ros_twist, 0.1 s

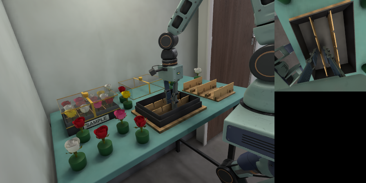R 354 80 52, 0 0 -100, 99 -17 0, 24. Base. Camera -42 590 371, 73 -58 -35, -66 -75 -12

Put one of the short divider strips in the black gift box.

twist: {linear: {x: 0.009, y: -0.009, z: 0.190}, angular: {x: 0.00, y: 0.00, z: 0.00}}
gripper: {position: 0.024}
cmd_vel: {linear: {x: 0.000, y: 0.000}, angular: {z: 0.00}}
